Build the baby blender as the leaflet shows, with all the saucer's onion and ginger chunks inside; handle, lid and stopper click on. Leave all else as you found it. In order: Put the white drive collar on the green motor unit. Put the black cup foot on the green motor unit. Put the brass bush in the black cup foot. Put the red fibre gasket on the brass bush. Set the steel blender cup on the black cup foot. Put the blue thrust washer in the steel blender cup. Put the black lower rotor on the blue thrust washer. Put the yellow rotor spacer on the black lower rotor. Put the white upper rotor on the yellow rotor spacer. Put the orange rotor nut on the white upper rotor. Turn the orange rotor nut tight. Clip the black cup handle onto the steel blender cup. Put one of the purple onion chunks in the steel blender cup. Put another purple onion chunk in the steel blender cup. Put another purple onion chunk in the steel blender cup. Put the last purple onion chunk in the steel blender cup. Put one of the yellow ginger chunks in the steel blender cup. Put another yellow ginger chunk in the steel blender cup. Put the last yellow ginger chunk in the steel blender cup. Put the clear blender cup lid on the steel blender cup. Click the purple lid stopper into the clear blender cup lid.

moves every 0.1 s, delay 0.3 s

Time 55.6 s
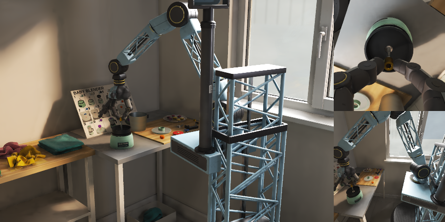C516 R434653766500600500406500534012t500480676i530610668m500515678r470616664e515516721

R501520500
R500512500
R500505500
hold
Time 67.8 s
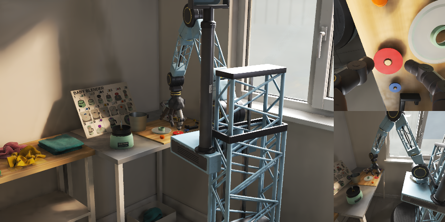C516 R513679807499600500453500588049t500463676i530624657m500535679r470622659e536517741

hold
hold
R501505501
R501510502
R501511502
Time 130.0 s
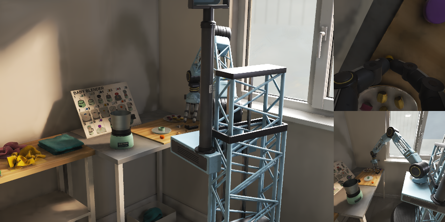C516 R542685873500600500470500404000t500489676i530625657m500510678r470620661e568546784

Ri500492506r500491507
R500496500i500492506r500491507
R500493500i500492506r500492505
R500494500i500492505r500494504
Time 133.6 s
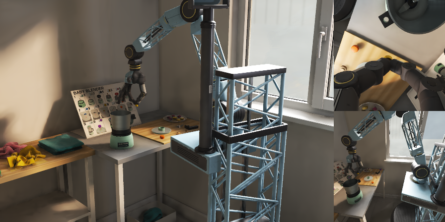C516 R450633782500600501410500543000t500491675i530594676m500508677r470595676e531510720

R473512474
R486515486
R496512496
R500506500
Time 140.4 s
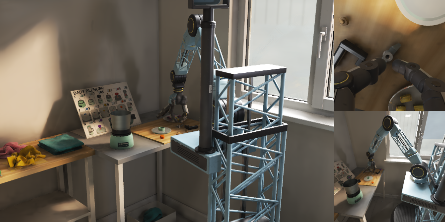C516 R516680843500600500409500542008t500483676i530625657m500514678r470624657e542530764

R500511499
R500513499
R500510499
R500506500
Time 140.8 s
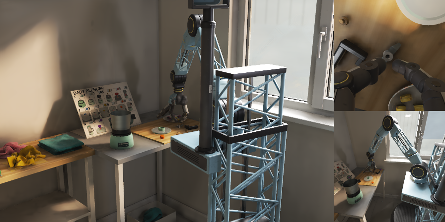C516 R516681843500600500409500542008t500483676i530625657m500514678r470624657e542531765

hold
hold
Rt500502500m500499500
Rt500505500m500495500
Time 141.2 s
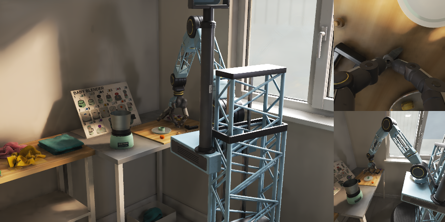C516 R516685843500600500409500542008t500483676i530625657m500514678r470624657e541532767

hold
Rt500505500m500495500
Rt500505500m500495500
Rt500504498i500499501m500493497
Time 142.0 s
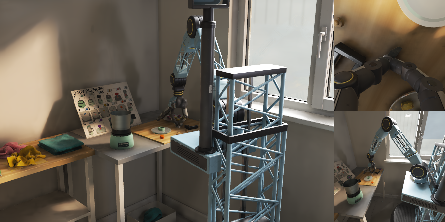C516 R515684843500600500409500542000t500489676i530624657m500509678r470624658e541532766

Ri500492506r500491506
Ri500492506r500493505
Ri500492505
R500500500500499500500i500492505
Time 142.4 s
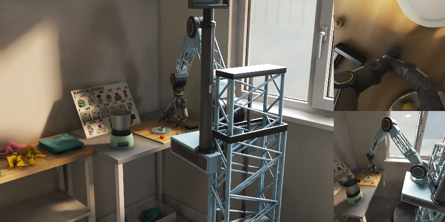C516 R515684843500600500409500542000t500489676i530615665m500509678r470611668e541532766

R500494500500498500500i500492505
R500486500500497500500i500492504r500502498
R500471500500494500500
R500459499500491500500
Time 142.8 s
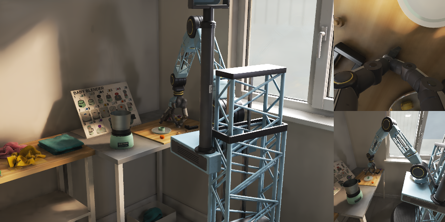C516 R515684843500600500408500540000t500489676i530605672m500509678r470606672e541532766

R498451498500488500500i500495502
R493449494499487500500
R482452484499488500500
R471458474500488500500
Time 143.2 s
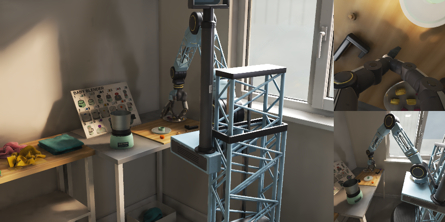C516 R515668842500600501404500528000t500489676i530598675m500509678r470602674e545525758

R462465465500484500500
R459471462499480499500
R458477460499478499500
R456481459499479500500
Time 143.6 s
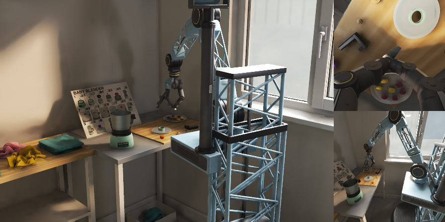C516 R502648830500600501400500504000t500489676i530595676m500509678r470602674e547516745

R455483458499480500500
R455484458499482500500
R455486458499483500500
R455487458499483501500
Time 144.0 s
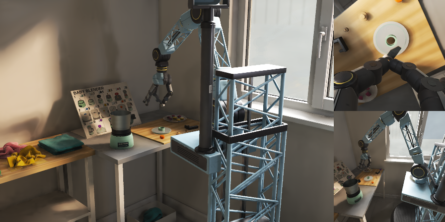C516 R483640812500600501404501474000t500489676i530595676m500509678r470602674e544512735

R454489458500482501500
R454490457500480500500
R454491457499476500500
R455492457499475500500
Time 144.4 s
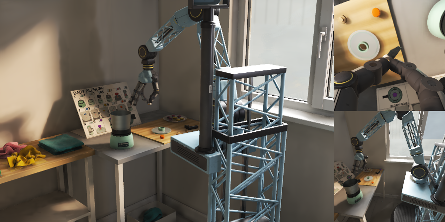C516 R466635797500600501412500453000t500489676i530595676m500509678r470602674e541510728

R455495457499479500500
R455500457499483500500
R460508464500488501500
R470514472500492501500
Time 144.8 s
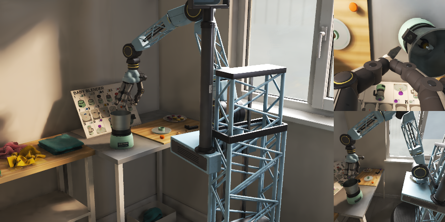C516 R447632778501600500433501426000t500489676i530595676m500509678r470602674e536510726

R483515483500494501500
R493514494499496501500
R499509499499498501500
hold
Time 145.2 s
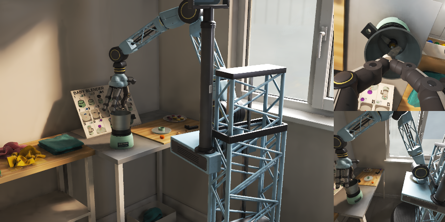C516 R433637765501600501445501417000t500489676i530595676m500509678r470602674e528513727

hold
hold
R501506500500503500500
R501513499500506500500
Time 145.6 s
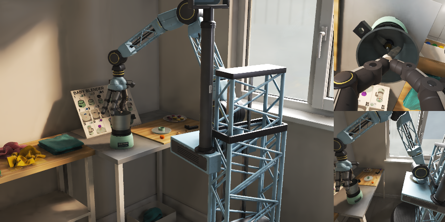C516 R433639765500600500446500416000t500489676i530595676m500509678r470602674e528513728

R500519499500505500500
R500520499500503500500
R500515499
R500509499
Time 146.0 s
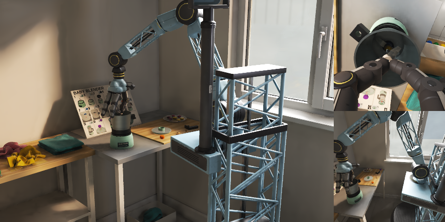C516 R434645765500600500441500420000t500489676i530595676m500509678r470602674e526515730

R501504500
hold
hold
hold
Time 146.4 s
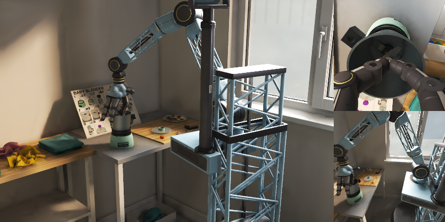C516 R434649765500600500440500420000t500489676i530595676m500509678r470602674e524516731

R500501500
R500502500
R500503500
R500504500
R500504500
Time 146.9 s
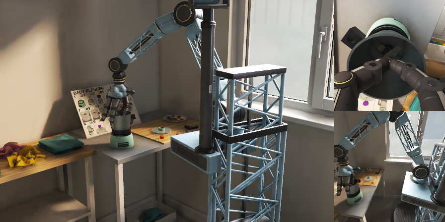C516 R434649765500600500440500420000t500489676i530595676m500509678r470602674e524516731

R499503500r500506497
Rt500516492i500507497m500474486r500509494
R500500500t500504497i500520489m500492495r500515490
Rt500495500i500522486m500505500r500518486
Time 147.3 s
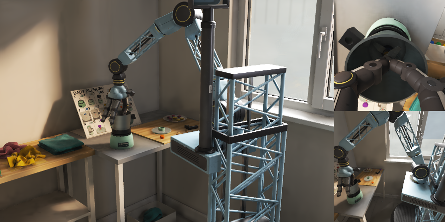C516 R433651765500600500440500420000t500489676i530595676m500508678r470604673e523516732

Rt500494500i500522484m500507500
Rr500509492
hold
Rr500502498
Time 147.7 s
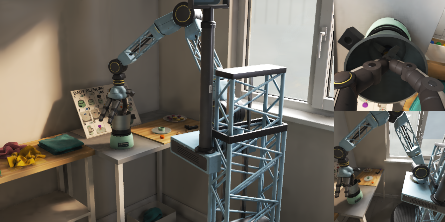C516 R433651765500600500440500420002t500486675i530617663m500511677r470620661e523516732

Rm500502501
R500498500m500502501
R500496500
R500496500
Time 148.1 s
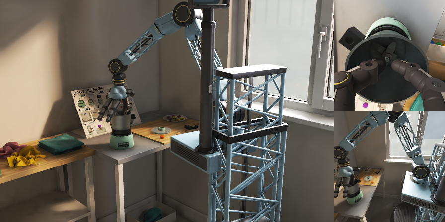C516 R434651765500600500440500420008t500483676i530624657m500514678r470624657e523516732

hold
hold
Rm500500499
R500499500t500498500m500501499
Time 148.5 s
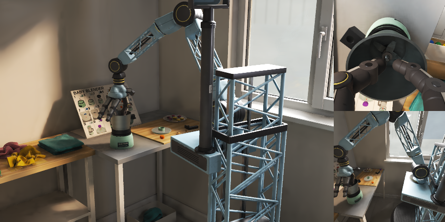C516 R433650765500600500440500420009t500483676i530624657m500516678r470624657e524516731

R500493500m500501500
R500485500t500499500
R500473499
R501465500
R506466502
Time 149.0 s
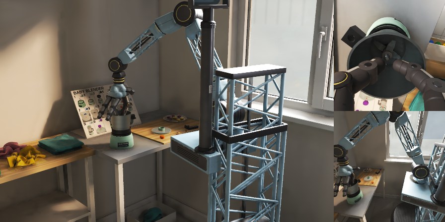C516 R433646765500600500440500420012t500481676i530624657m500516678r470624657e525515730

R513475505
R527490511
R541502517
R553509523
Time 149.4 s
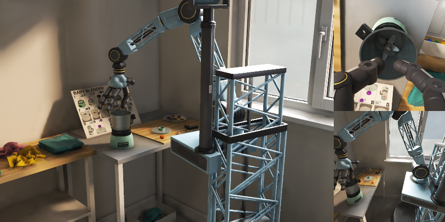C516 R436633766500600500440500420012t500481676i530624657m500517678r470624657e531511725

R558512524
R559513524
R559513524
R559514524
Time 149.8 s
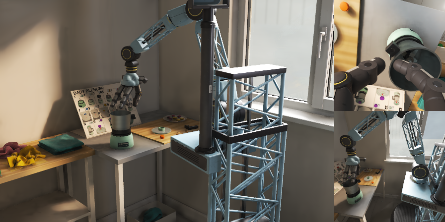C516 R460637775500600500440500420012t500481676i530624657m500517678r470624657e541508722

R556516523
R546524518
R532535513
R517549507
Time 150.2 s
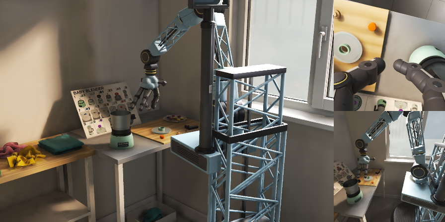C516 R481642784499600500440499420012t500481676i530624657m500517678r470624657e549505720

R506559503
R501558500
R499550499501501500500
R499534499
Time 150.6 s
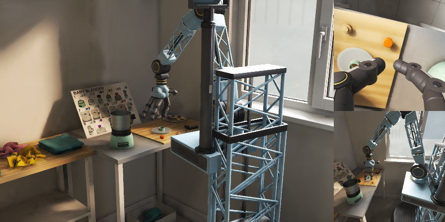C516 R490665788500600499440499420012t500481676i530624657m500517678r470624657e547510732

R499521499e488508511
R500509499e493503503
hold
hold
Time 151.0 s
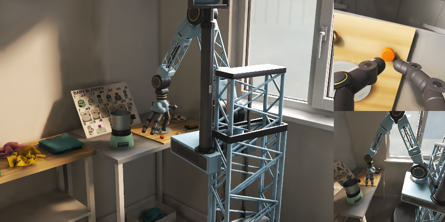C516 R490678788500600500439500421012t500481676i530624657m500517678r470624657e540516742

hold
R500505500
R501509499
R501511499
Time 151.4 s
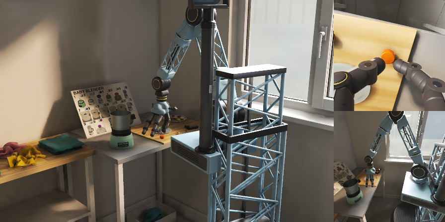C516 R490679788500600500439500421012t500481676i530624657m500517678r470624657e540516742

R500508500
R500505500
hold
hold
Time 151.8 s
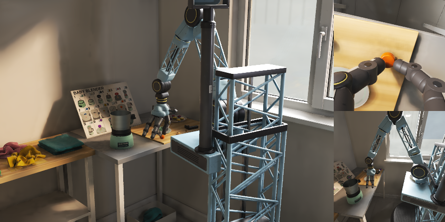C516 R490683788500600500439500420012t500481676i530624657m500517678r470624657e538517744

hold
R499500501
R498500501t500501501m500498500
Rt500504500m500495500
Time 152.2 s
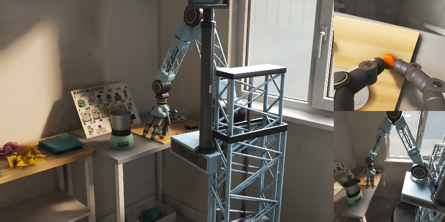C516 R490683788500600500439500420012t500481676i530624657m500517678r470624657e538518744

Rt500505500m500495500
Rt500505500m500499500
Rt500505500
Rt500506500
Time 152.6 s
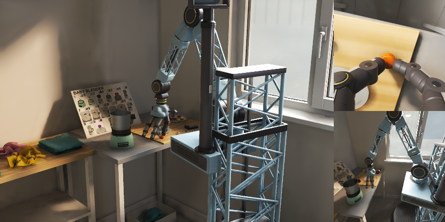C516 R490683788500600500439500421008t500483676i530624657m500515679r470624657e538518745

hold
Rt500503499i500500501m500493498r500499501
Rt500507496i500496504m500485494r500495504
Rt500511494i500493506m500478490r500493506
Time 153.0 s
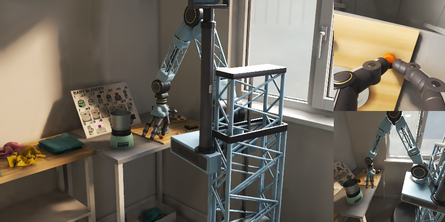C516 R490683788500600500439500421004t500488676i530624657m500516679r470624657e538518744

Rt500513494i500493506m500477490r500492506
Rt500513494i500492506r500492506
Ri500492506r500492506
Ri500492506r500492505
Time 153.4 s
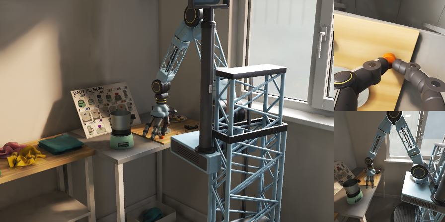C516 R490683788500600500439500420004t500487676i530619662m500515679r470618662e538518744

Ri500492505r500492505
R500500500i500492505r500492505
R500495500500498500500i500492505r500492505
R500487500500495500500i500492505r500492504
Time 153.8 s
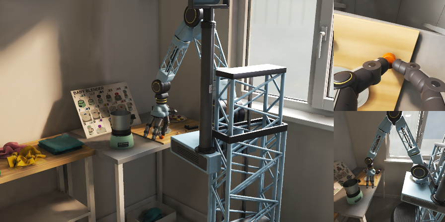C516 R490683788500600500439500420004t500487676i530610669m500515679r470609668e538518744

R501473500500489500500r500491504
R500460500500483500500
R500448500499477500500
R499441500499473500500
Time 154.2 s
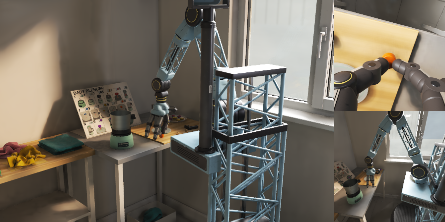C516 R490677788500600500446500416004t500487676i530601674m500515679r470599674e541515741

R496439499500471500500
R490440496500469499500
R477446492499466499500
R465454487499463500500
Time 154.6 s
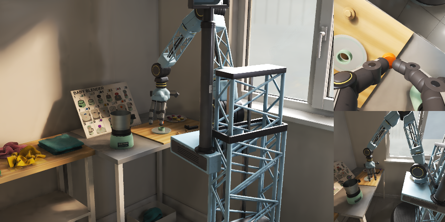C516 R489650788500600501487501401004t500487676i530599675m500515679r470596675e552507727

R454466481499463500500
R447477477500464500500
R443489476499466500500
R443496476499467500500
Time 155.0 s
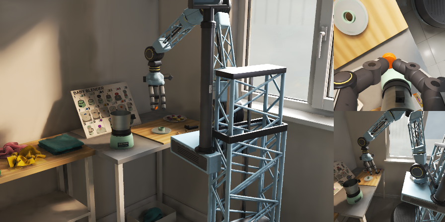C516 R473632781500600500539500408004t500487676i530599675m500515679r470596675e553505720

R444501477500464500500
R447503478500463501500
R453505480499472501500e476513521
R462508483500485501500e476512516
